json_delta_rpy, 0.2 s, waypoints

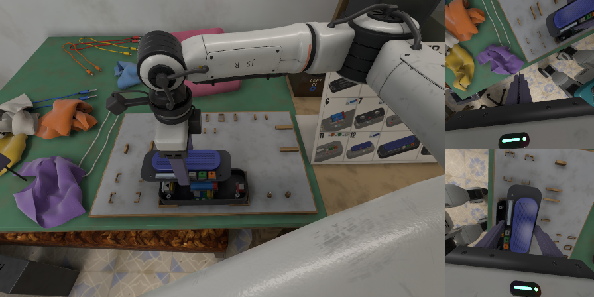R 420 -40 86, 1 1 -100, 94 -34 1, 83. L 435 245 228, 0 0 -100, -63 -78 0, 2. Base. Head -21 54. Camera 138 -26 513, 55 -21 -81, -35 -94 0

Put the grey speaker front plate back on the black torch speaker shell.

{"right": {"position": {"x": -35.9, "y": -20.9, "z": -6.6}, "rotation": {"roll": -0.3, "pitch": 0.6, "yaw": 0.4}, "grip": 0.57}, "left": {"position": {"x": -0.1, "y": 0.0, "z": 0.1}, "rotation": {"roll": 0.1, "pitch": 0.0, "yaw": 0.0}, "grip": 0.00}, "head": {"pan": -0.1, "tilt": 0.0}}
